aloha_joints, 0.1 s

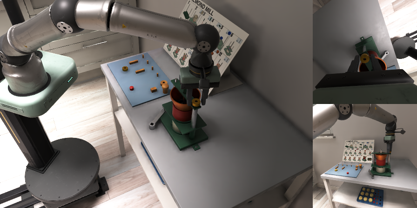R joints 10 52 26 53 -21 79 -103, 715 21 207, 0 0 -100, -91 -42 0, 35. Torso joints 492. Camera 821 -591 806, -26 66 -71, 93 36 -1
[0.168, 0.915, 0.461, 0.923, -0.372, 1.372, -1.796, 0.31, 0.492]

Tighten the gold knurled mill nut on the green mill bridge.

[0.191, 0.924, 0.516, 0.924, -0.417, 1.379, -2.094, 0.31, 0.492]
